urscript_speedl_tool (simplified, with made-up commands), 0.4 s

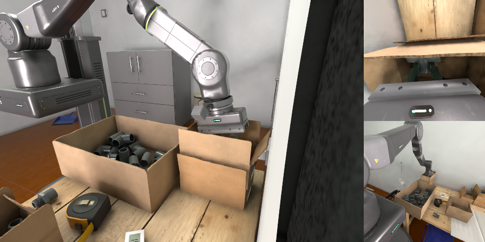R 108 264 425, 20 97 -12, -85 23 48, 29. Camera 362, -1 36 93, 100 4 0

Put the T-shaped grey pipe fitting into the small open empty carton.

speedl(in_tool([-0.002, 0.001, 0.012, -0.01, -0.01, 0.00]), a=5)
rq_move(153)
